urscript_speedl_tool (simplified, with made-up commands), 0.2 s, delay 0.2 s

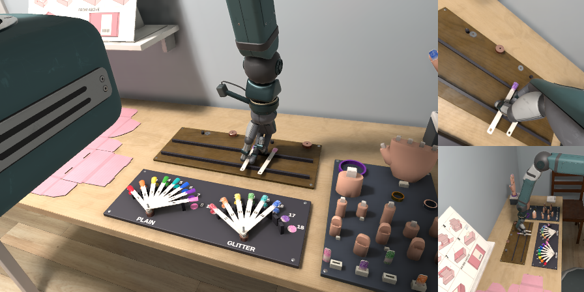R 46 448 584, -29 83 -48, 43 56 71, 0, tips 43 47 119, 20 45 120, 5 40 63. Base. Camera 1273, -5 56 83, 100 9 0

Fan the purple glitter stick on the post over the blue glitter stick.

speedl(in_tool([-0.001, -0.003, -0.003, 0.00, 0.00, 0.00]), a=5)
rq_move(255)
set_thumb([0.000, 0.000, 0.000])
set_index([0.000, 0.000, 0.000])
set_middle([0.000, 0.000, 0.000])
set_base([0.000, 0.000, 0.00])
